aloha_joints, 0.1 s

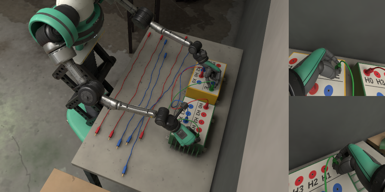R joints 42 20 -19 56 24 -41 61, 717 -266 125, 41 51 -76, 75 -66 -3, 4, tips 15 33 124, 16 60 126, 7 46 62, -10 43 56, -22 42 50. L joints 52 3 -27 41 32 -36 48, 724 54 127, 21 -65 -73, -93 -37 6, 5, tips 14 -33 123, 16 -60 126, 6 -45 62, -10 -43 55, -22 -43 50. Torso joints 352. Base. Camera 667 -858 1209, -19 54 -82, 94 35 1
[0.912, 0.053, -0.468, 0.710, 0.552, -0.634, 0.835, 0.05, 0.014, -0.033, 0.123, 0.016, -0.060, 0.126, 0.006, -0.045, 0.062, -0.010, -0.043, 0.055, -0.022, -0.043, 0.050, 0.741, 0.347, -0.331, 0.970, 0.418, -0.708, 1.060, 0.05, 0.015, 0.033, 0.124, 0.016, 0.060, 0.126, 0.007, 0.046, 0.062, -0.010, 0.043, 0.056, -0.022, 0.042, 0.050, 0.352, 0.000, 0.000, 0.000]

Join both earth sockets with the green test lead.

[0.879, 0.095, -0.460, 0.825, 0.542, -0.702, 0.862, 0.10, 0.014, -0.029, 0.123, 0.015, -0.065, 0.125, 0.006, -0.045, 0.064, -0.010, -0.042, 0.057, -0.022, -0.042, 0.051, 0.712, 0.380, -0.315, 1.059, 0.428, -0.762, 1.070, 0.10, 0.015, 0.029, 0.124, 0.015, 0.065, 0.125, 0.007, 0.045, 0.064, -0.010, 0.043, 0.056, -0.022, 0.041, 0.051, 0.352, 0.000, 0.000, 0.000]
